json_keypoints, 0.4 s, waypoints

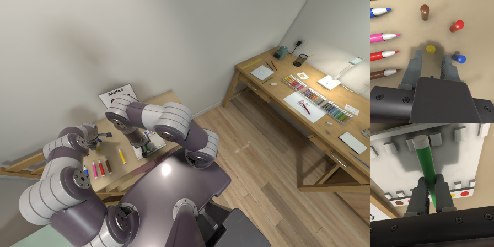R 396 -25 53, 28 -5 -96, 18 98 0, 16. L 584 232 79, 22 37 -90, 86 -51 0, 34. Base. Camera -7 -42 859, 36 -32 -88, -66 -75 0
{"right": {"points": [362.6, -18.5, 167.9, 393.1, -42.4, 53.0, 399.3, -7.4, 52.9]}, "left": {"points": [557.9, 187.6, 187.6, 607.7, 218.5, 79.4, 561.2, 245.8, 79.2]}, "base": [0.0, 0.0, 0.000]}

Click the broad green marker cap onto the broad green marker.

{"right": {"points": [363.9, -19.5, 164.5, 396.0, -36.1, 49.6, 399.5, -16.1, 49.5]}, "left": {"points": [557.6, 187.9, 188.0, 607.0, 218.4, 79.5, 560.4, 245.6, 79.4]}}
